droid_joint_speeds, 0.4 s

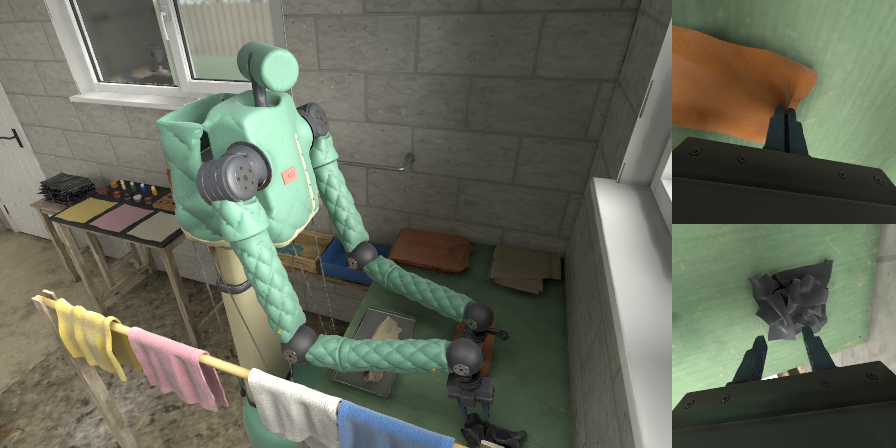R joints 18 7 0 94 7 -97 -90, 808 -313 937, 24 1 -97, 97 0 24, 47. L joints 23 -8 -23 74 0 -99 25, 773 -51 838, 0 5 -100, 0 -100 -5, 3. Torso joints 944. Base. Camera 780 -1052 1974, -36 77 -53, 92 39 -6

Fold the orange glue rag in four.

[0.00, 0.00, 0.00, 0.00, 0.00, 0.00, 0.00, 0.58, 0.00, -0.01, 0.00, -0.08, -0.01, 0.08, 0.01, 0.97, 0.000, 0.000, 0.000, 0.000]
